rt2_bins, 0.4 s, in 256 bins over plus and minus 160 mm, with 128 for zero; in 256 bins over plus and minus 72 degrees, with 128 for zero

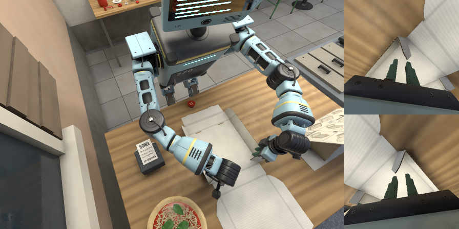R 614 -120 85, -19 12 -97, -49 -87 -1, 22. L 615 103 83, -19 -11 -97, 48 -88 1, 22. Base. Camera 690 -329 835, -49 16 -86, 37 93 -4

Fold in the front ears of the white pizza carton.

0 87 126 142 126 124 137 60 86 132 142 129 123 119 76 128 128 128
